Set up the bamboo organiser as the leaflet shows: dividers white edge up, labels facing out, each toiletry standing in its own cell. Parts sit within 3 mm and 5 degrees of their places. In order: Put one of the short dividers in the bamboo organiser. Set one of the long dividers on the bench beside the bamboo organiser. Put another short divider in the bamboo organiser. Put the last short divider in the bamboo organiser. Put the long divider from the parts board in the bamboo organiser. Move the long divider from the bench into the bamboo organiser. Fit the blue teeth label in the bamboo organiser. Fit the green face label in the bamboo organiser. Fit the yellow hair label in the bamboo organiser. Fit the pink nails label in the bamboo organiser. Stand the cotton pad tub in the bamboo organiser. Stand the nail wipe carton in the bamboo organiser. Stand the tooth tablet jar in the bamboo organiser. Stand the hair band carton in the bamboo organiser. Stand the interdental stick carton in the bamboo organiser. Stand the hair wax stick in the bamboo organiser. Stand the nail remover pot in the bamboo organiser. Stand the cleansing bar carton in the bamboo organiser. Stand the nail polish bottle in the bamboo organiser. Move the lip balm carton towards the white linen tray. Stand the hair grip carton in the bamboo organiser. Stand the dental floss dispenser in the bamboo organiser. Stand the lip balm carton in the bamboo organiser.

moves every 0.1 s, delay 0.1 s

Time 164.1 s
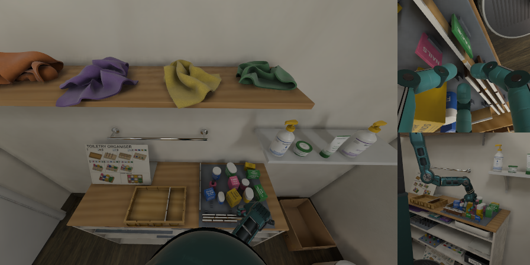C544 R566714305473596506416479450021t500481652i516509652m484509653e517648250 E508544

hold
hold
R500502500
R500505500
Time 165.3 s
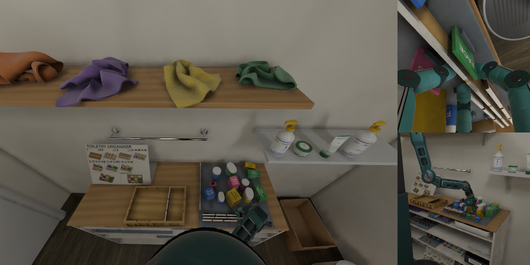C544 R566723305472596506416479450021t500481652i516509652m484509653e518647251 E508544

hold
Rt500505500i496498500m504497500
hold
Rt500505500i496498500m505497500
Rt500505500i496497500m505497500
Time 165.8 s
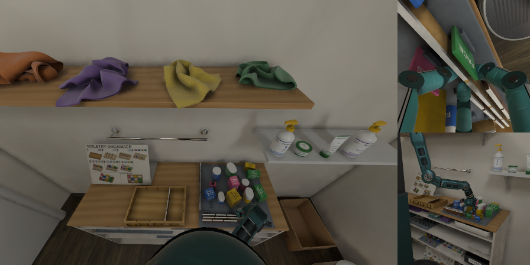C544 R566723305473596506416479450013t500485652i513508652m487507653e518647251 E508544

Rt500505500i496498500m505497500
Rt500505500i499500500m505497500
Rt500499500m506497499
Rt500503498i493496497m506497497
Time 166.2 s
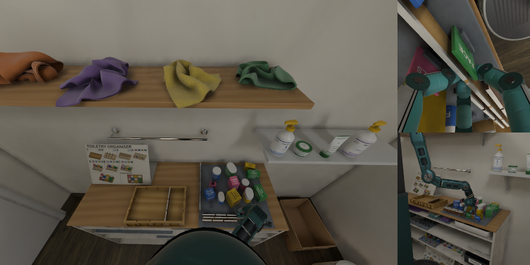C544 R566723305473596506416479450006t500490653i512507653m491505654e518647251 E508544

Rt500511494i482490490m514492491
Rt500519489i474485482m523487482
R500499500t500520488i472484479m525486479
R500497500m524486480
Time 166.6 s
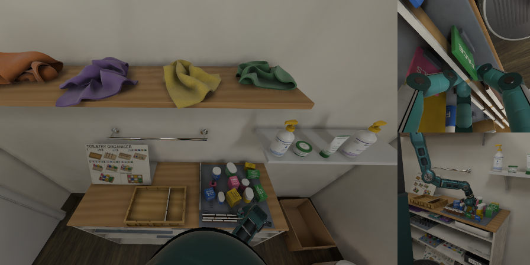C544 R566723305472596506416479450001t500493651i511506653m494503652e518647251 E508544

R500495500
R500493500m522487482
R500491499
R500490500t500516490
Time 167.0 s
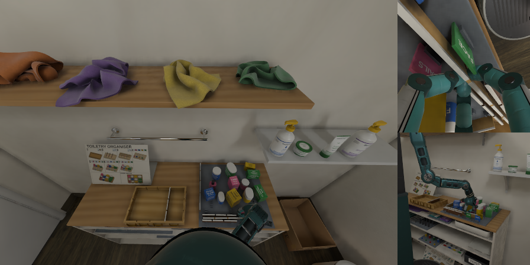C544 R566720305473596506416479450000t500495650i511506653m495503651e517647251 E508544

R500489500
R500489500
R500489500
R500488500
